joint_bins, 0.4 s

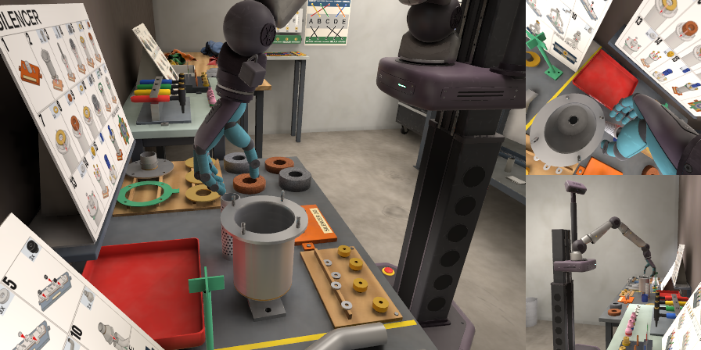R joints -32 56 2 70 -13 42 40, 561 335 199, -39 -2 -92, 92 4 -39, 46, tips 15 16 124, 21 77 125, 4 77 125, -12 78 122, -27 80 109. Torso joints 780. Base. Camera 601 894 469, -14 -90 -42, -99 14 2

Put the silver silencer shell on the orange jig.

121 157 131 71 132 161 126 122 128 128 128 128 128 128 128 128 128 128 128 128 128 128 128 128 128 128 128
